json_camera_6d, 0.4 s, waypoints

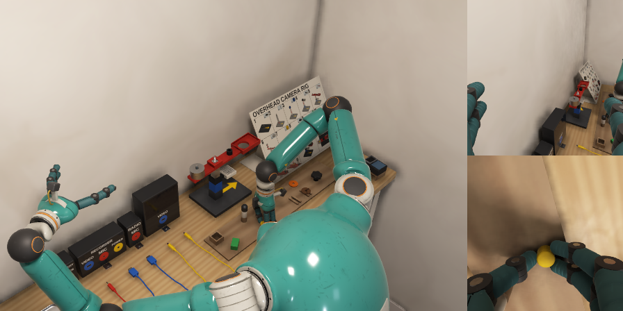R 103 236 1750, -2 79 62, 50 54 -68, 13, tips 0 -17 145, 12 14 146, -12 13 147. L -374 63 1233, 27 -54 80, 95 28 -13, 126, tips 0 75 145, 12 -74 147, -12 -74 147. Base. Camera 1297, 2 -78 -62
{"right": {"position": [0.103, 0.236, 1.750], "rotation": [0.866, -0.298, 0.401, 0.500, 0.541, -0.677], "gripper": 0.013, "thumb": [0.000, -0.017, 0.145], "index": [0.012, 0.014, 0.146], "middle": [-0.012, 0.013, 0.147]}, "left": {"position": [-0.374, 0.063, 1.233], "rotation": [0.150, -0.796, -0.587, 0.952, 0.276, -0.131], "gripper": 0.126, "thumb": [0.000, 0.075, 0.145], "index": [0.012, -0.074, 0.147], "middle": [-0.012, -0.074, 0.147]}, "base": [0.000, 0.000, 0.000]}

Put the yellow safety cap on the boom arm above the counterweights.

{"right": {"position": [0.104, 0.217, 1.735], "rotation": [0.862, -0.309, 0.402, 0.506, 0.541, -0.671], "gripper": 0.000, "thumb": [0.000, -0.002, 0.139], "index": [0.012, 0.003, 0.142], "middle": [-0.012, 0.004, 0.142]}, "left": {"position": [-0.374, 0.063, 1.233], "rotation": [0.150, -0.795, -0.587, 0.952, 0.276, -0.131], "gripper": 0.126, "thumb": [0.000, 0.075, 0.145], "index": [0.012, -0.074, 0.147], "middle": [-0.012, -0.074, 0.147]}, "base": [0.000, 0.000, 0.000]}
